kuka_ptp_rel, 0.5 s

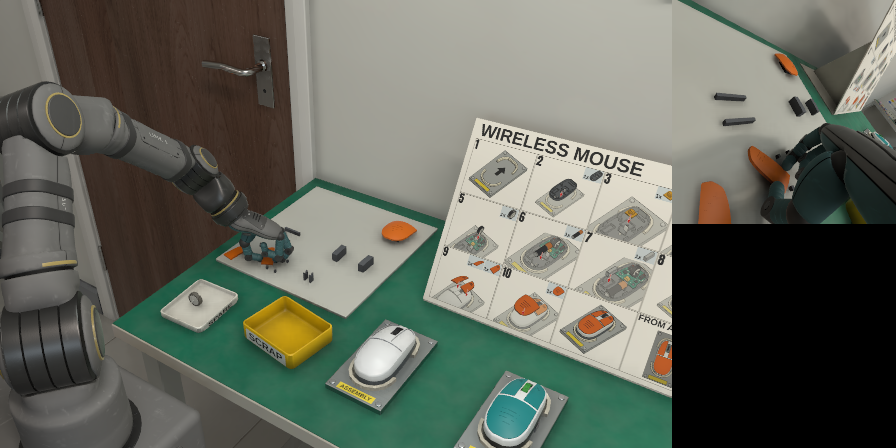R joints -50 38 -36 104 -23 42 101, 502 56 5, 0 0 -100, 46 -89 0, 8, tips 15 24 90, 15 53 91, 5 37 56. Torso joints 472. Base. Camera -257 -627 756, 68 48 -55, 56 -83 -2

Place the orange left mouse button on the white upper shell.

PTP_REL {A1 -1.69, A2 -5.76, A3 -2.24, A4 0.02, A5 -1.82, A6 5.34, A7 -1.88}
GRIP(0.0)
SET_thumb({thumb_x 0.1, thumb_y 1.7, thumb_z 0.7})
SET_index({index_x 0.0, index_y -1.3, index_z 0.3})
SET_middle({middle_x 0.0, middle_y 0.5, middle_z -1.0})
